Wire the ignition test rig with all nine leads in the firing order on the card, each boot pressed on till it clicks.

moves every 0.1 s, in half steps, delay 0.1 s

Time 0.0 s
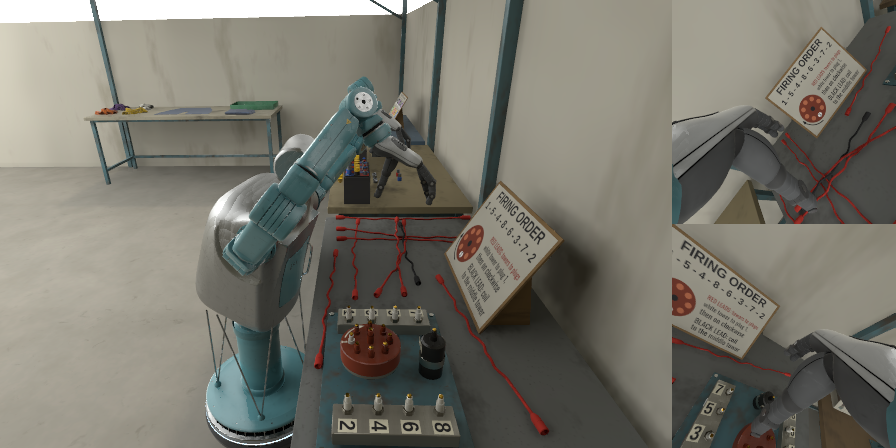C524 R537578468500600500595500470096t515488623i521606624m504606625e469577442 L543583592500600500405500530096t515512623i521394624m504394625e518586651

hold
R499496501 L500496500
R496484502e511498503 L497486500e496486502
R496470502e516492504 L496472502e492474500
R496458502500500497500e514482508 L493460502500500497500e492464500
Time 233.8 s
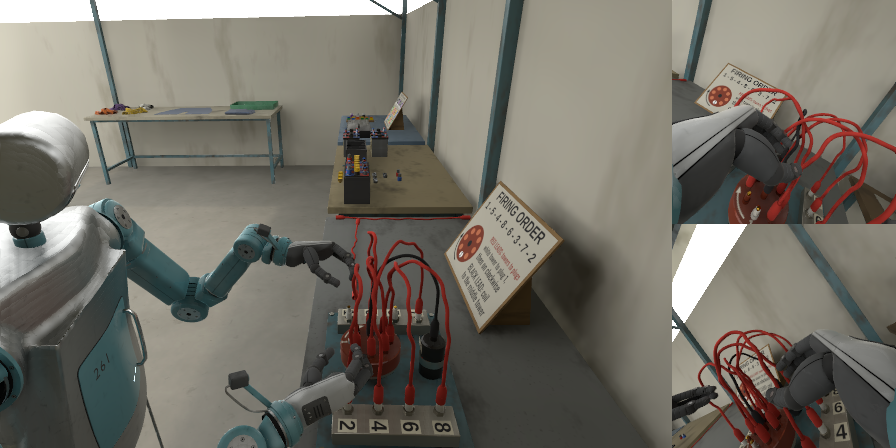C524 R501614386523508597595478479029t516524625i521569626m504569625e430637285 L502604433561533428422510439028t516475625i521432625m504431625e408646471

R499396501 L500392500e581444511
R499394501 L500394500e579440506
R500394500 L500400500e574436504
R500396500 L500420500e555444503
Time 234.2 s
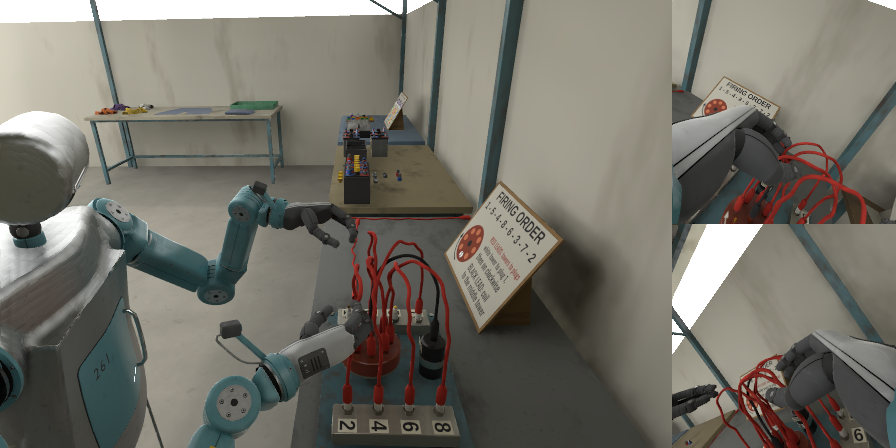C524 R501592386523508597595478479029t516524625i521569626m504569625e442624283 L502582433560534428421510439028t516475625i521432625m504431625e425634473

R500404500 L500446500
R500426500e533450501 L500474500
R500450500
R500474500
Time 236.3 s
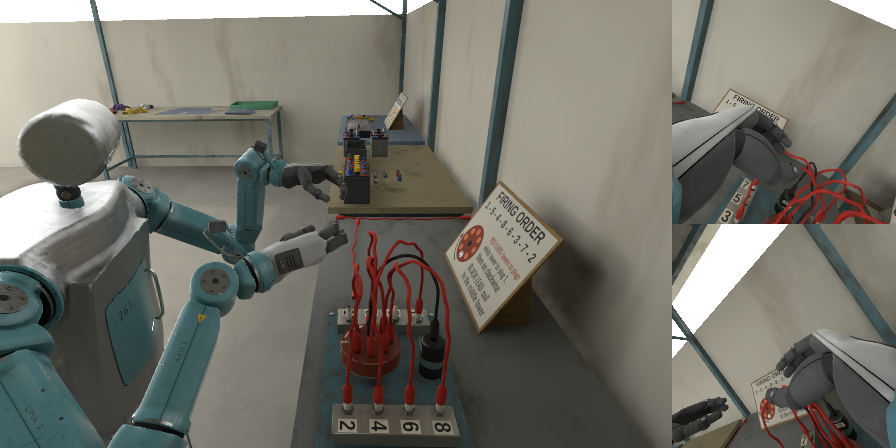C524 R491575421531508595593477471029t516524625i521569626m504569625e432613324 L496575468554534423416510446028t516475625i521432625m504431625e428628514

B495568482
B495570481
B495571481
B495572481
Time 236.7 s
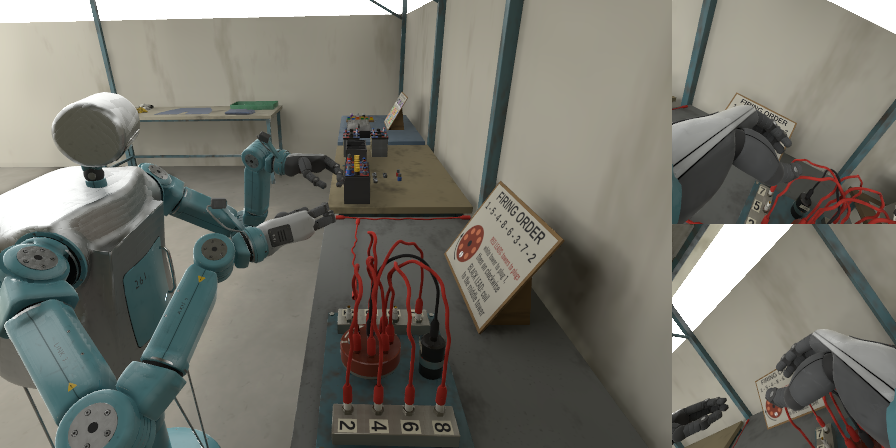C524 R487575444537508593591477466029t516524625i521569626m504569625e422613350 L495575490549534420413510451028t516475625i521432625m504431625e429628540

B495572481
B495572481
B495572481
B495571482
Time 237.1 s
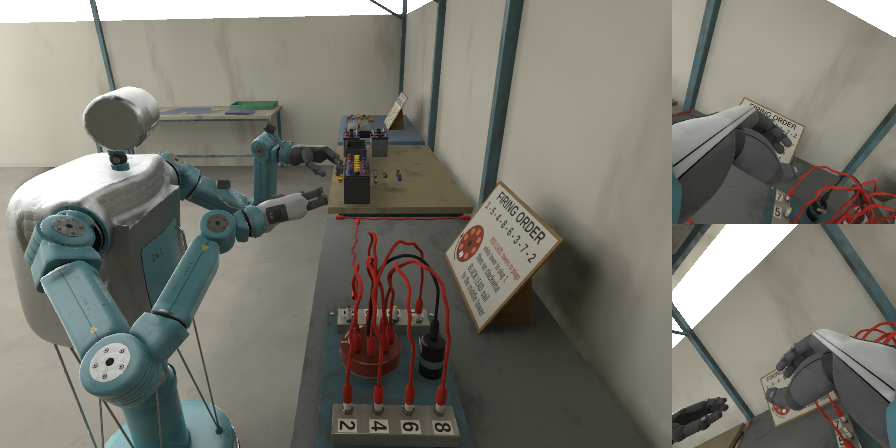C524 R484575468542508590589477460029t516524625i521569626m504569625e414613378 L494575514545534417411510456028t516475625i521432625m504431625e432628567

B495569482
B495566483
B496563483
B496559484
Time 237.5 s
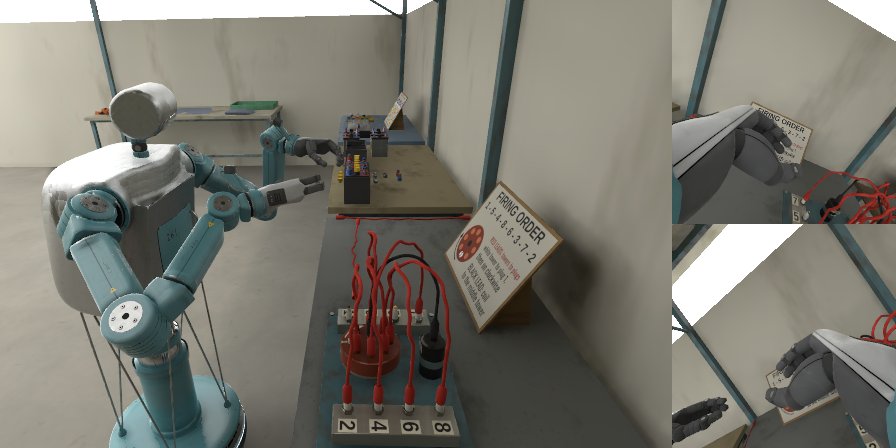C524 R482575490547508588587477456029t516524625i521569626m504569625e407613404 L495575535540534415409510461028t516475625i521432625m504431625e435628592

B496556485
B496551487
B496547488
B497541489
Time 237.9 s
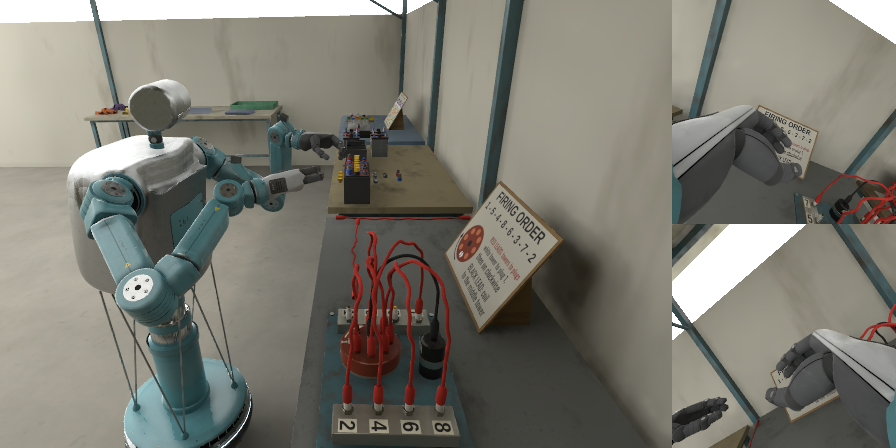C524 R482575508550508586585477452029t516524625i521569626m504569625e403613424 L497575552537534413407510465028t516475625i521432625m504431625e439628611

B497536491
B497530492
B498524494
B499518495
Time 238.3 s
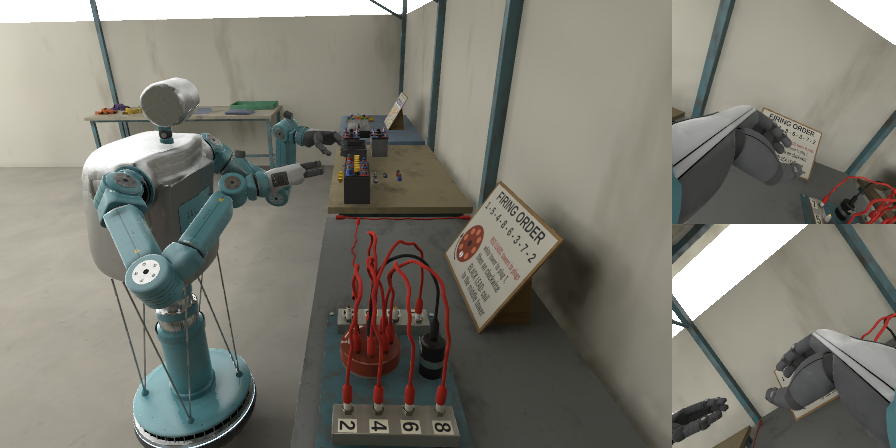C524 R482575518553508585584477450029t516524625i521569626m504569625e401613437 L498575562534533412406510467028t516475625i521432625m504431625e442628623

B499512497
hold
hold
hold
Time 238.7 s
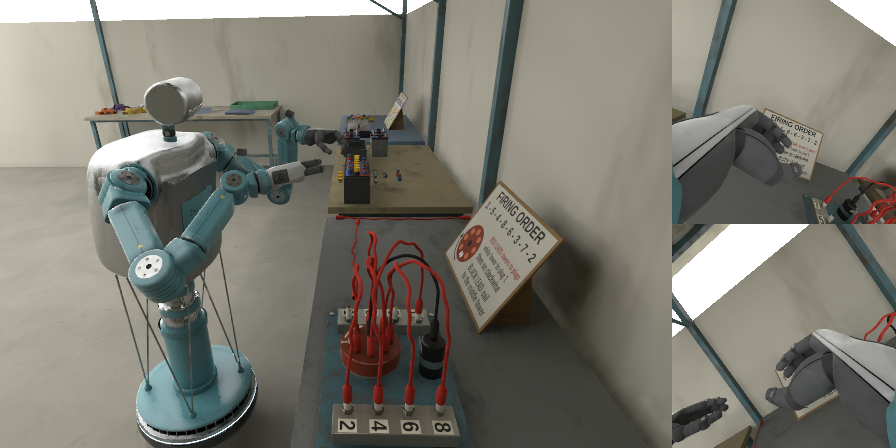C524 R482575520553508584583477450029t516524625i521569626m504569625e401613439 L498575565534534412406510467028t516475625i521432625m504431625e443628625

hold
hold
hold
hold
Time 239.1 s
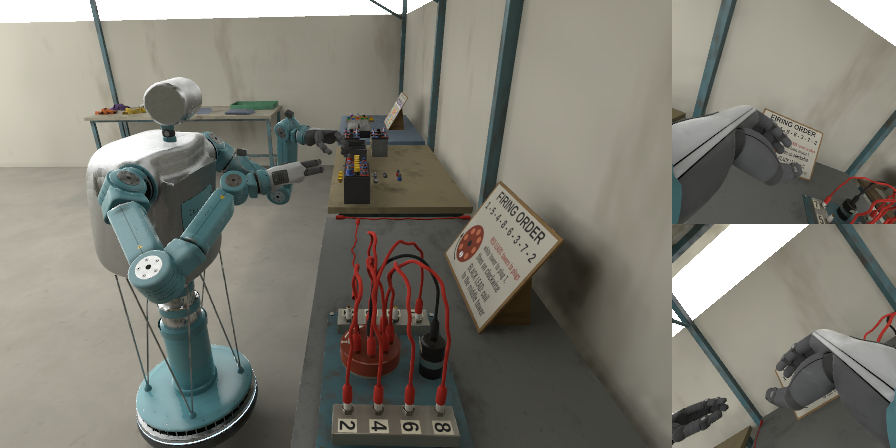C524 R482575520553508584583477450029t516524625i521569626m504569625e401613439 L498575564534534412406510467028t516475625i521432625m504431625e443628625

R511504497490500507500t500499500i500502500m500502500 L508504527507502504500t500502500i500498500m501498500
R521510492481498515500 L516512556516504507500
R528518491474498519500i500501500 L523518577523506508500
R531524488472498521500 L525526581524506509500
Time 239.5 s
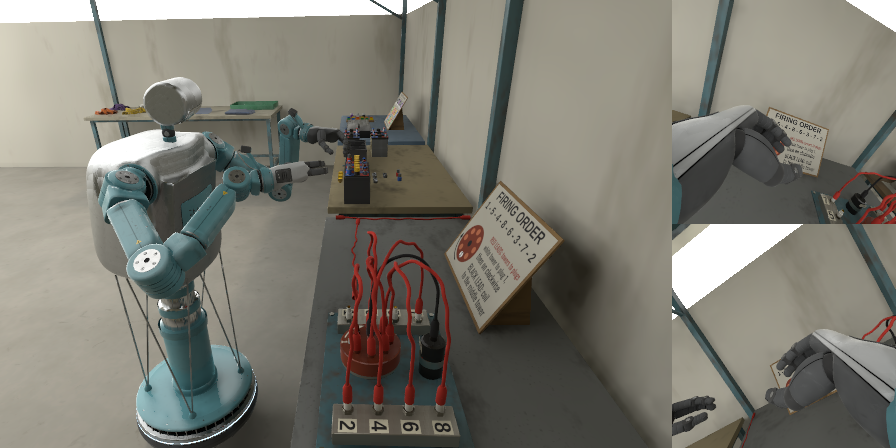C524 R485577519551522583586479453032t515523625i521570626m504570625e403606437 L501577574530543415405509471032t515477625i521430625m504430625e443626633

R532530486468498522500 L525532584526508511500
R532536489468496522500 L526538586529508511500
R532540492467496521500 L526540586530508509500
R534542491465496522500 L526544583529508508500
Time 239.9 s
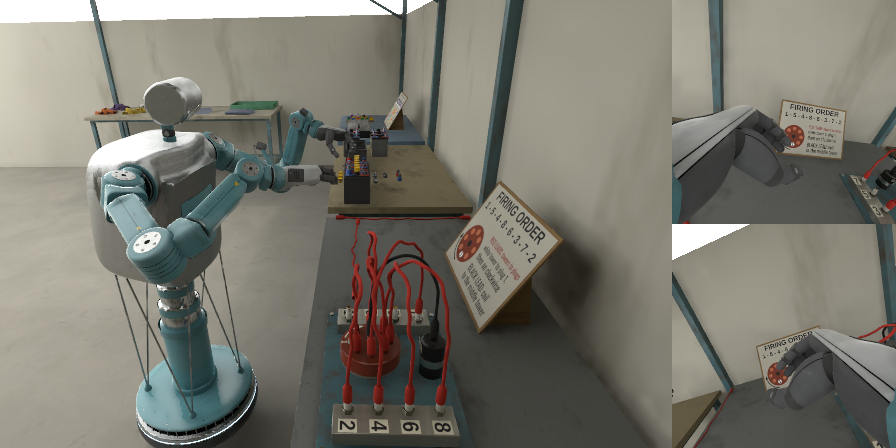C524 R492586516544547576590483459032t515523625i521570626m504570625e406597437 L506586592522561424403508478032t515477625i521430625m504429625e440621645

R532544489465496522500 L523548580529506508500
R531548491465496519500e526468516 L523550577529506508500
R529552492465496519500 L523554574529508508500
R529554492465494519500 L523556572529508508500
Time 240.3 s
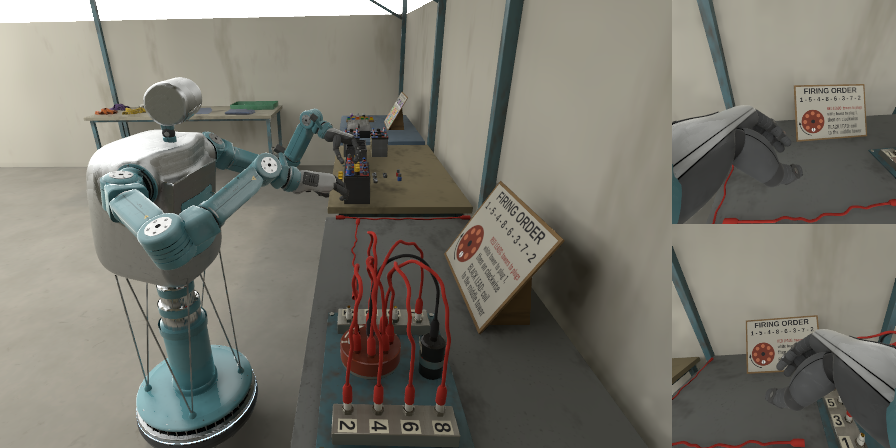C524 R498597514533571563593487466032t515523625i521570626m504570625e412590441 L511597609514577437401506485032t515477625i521430625m504429625e437618654

R528556494465494517500 L522558567530508506500
R527558495464494515500 L520560566528508505500
R527562495464494515500 L520562563528508505500
R525564496464494515500 L520566560530508503500
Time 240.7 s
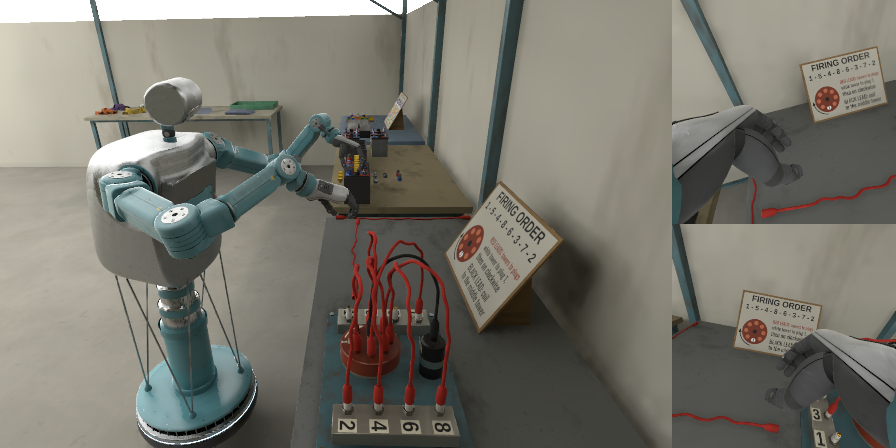C524 R504610512520588543596491474032t515523625i521570626m504570625e419588448 L515610624507588454400504492032t515477625i521430625m504429625e434616660

R525566496464494515500 L519568556530508503500
R524568498465492514500e529494542 L516570553530508503500
R521570498464492512500 L514570549530510503500
R518572498462492511500 L514572543530510503500
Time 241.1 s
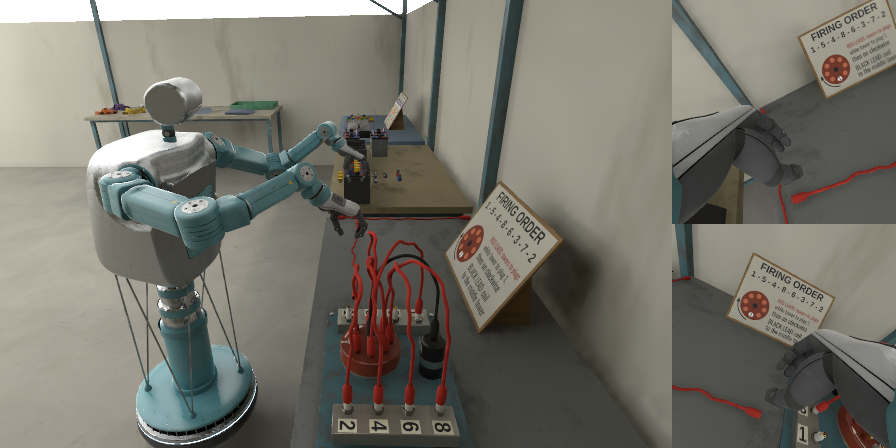C524 R508624510509598519598495481032t515523625i521570626m504570625e425587457 L518625636502596474400502500032t515477625i521430625m504429625e432616662

R517574500462490511500 L512574539530508501500
R516576501463490509500 L511576535530508501500
R514576502465490508500 L509576528530510501500
R511576503466492507500 L508576521527510501500
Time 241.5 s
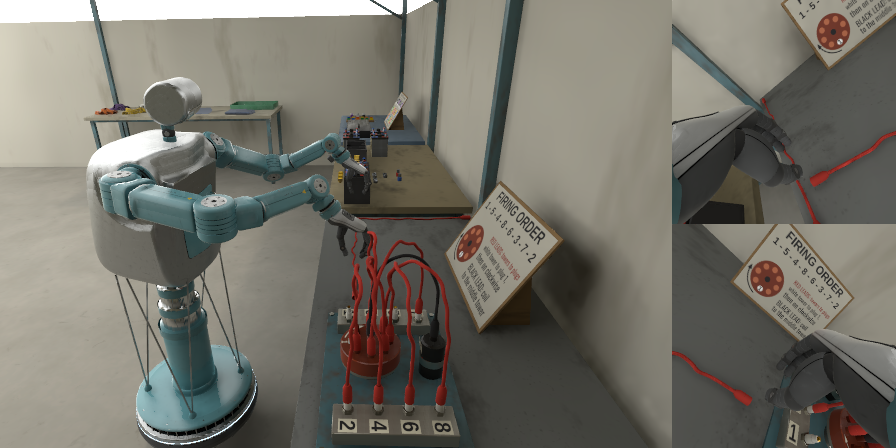C524 R511641509501600493599498489032t515523625i521570626m504570625e430591468 L520641644500600495400500507032t515477625i521430625m504429625e430618663

R507576501475494506500e512522542 L505576513520506499500
R501568501486496503500e508522527 L502568504513504498500
R500542500494498500500 L500542500
L500516500
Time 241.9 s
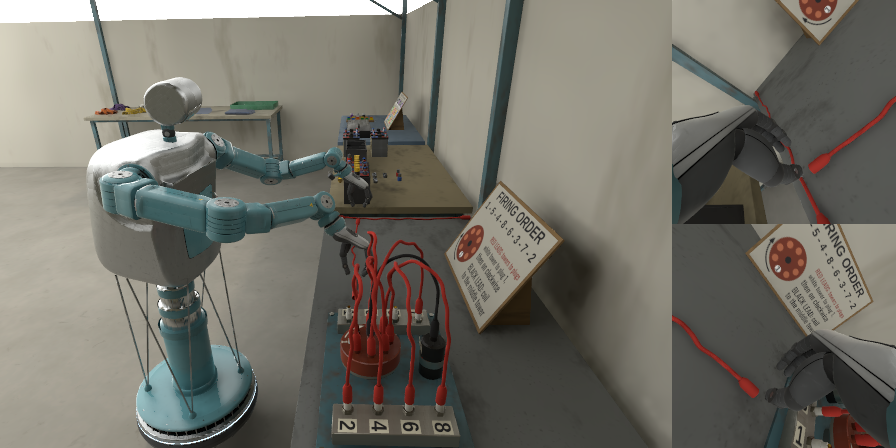C524 R512654509498598480600500493032t515523625i521570626m504570625e432595474 L521655646500600505401500511032t515477625i521430625m504429625e428622662

L500500500
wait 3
R500500500
L500500497
hold
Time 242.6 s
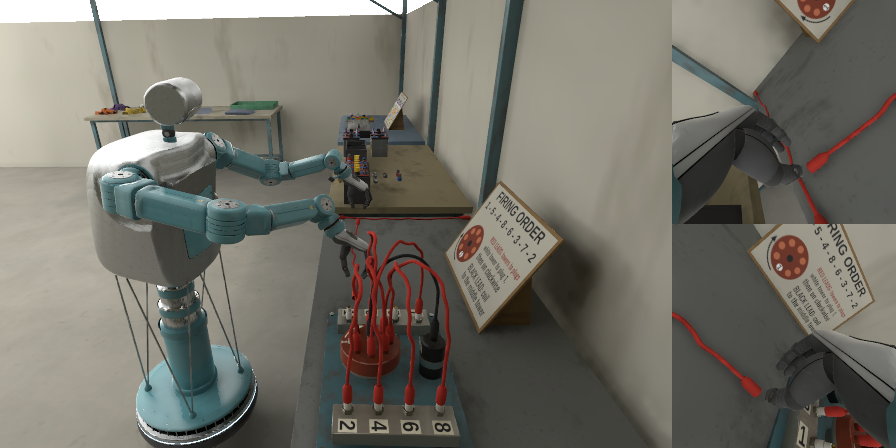C524 R512654509498598480600500493032t515523625i521570626m504570625e432595474 L521655646500600505401500511032t515477625i521430625m504429625e428622662

hold
hold
Re499510501
Re494530503
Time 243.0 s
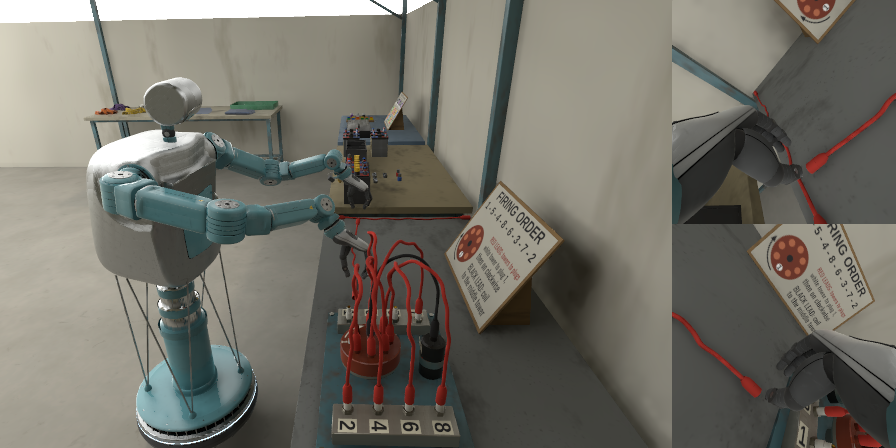C524 R512654509498598480600500493032t515523625i521570626m504570625e432596474 L521655646500600505401500511032t515477625i521430625m504429625e428622662

Re493544504
Re492552509
R501500501e490552513
Re489548517
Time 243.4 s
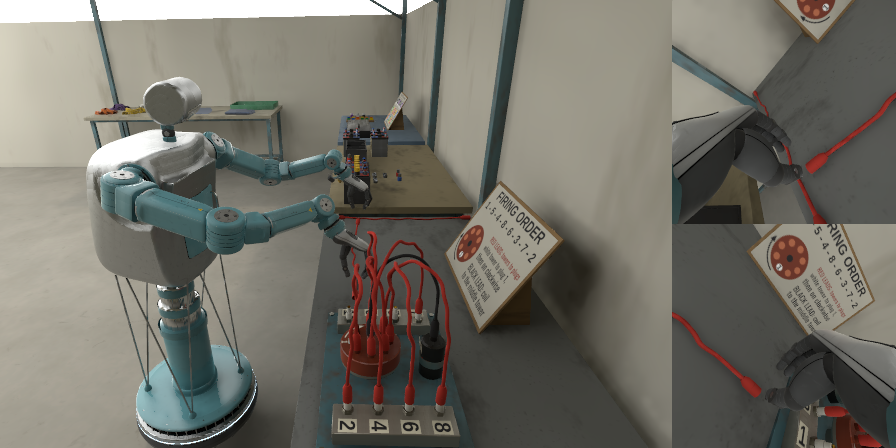C524 R512654509498598481600500493032t515523625i521570626m504570625e430606475 L521655646500600505401500511032t515477625i521430625m504429625e428622661

Re489546520
Re489546523
Re488544527
Re488540530
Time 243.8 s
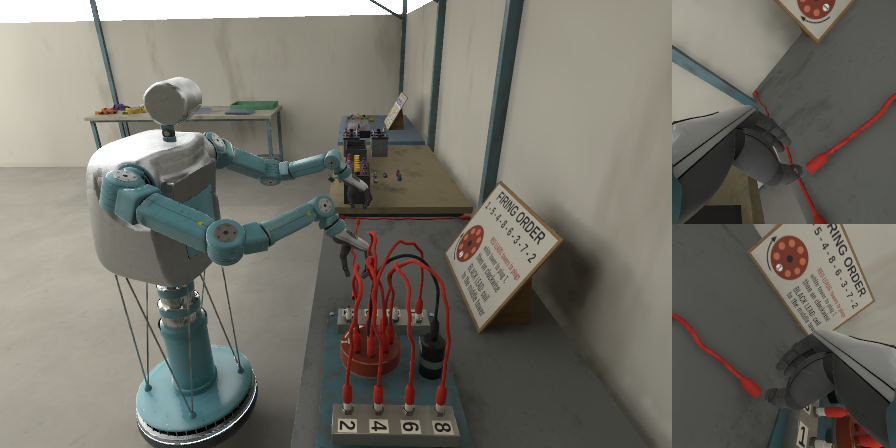C524 R512654509498598481600500493032t515523625i521570626m504570625e428615480 L521655646500600505401500511032t515477625i521430625m504429625e428622661

R500500500499500499500e489532529
Re493520516
hold
R500500500
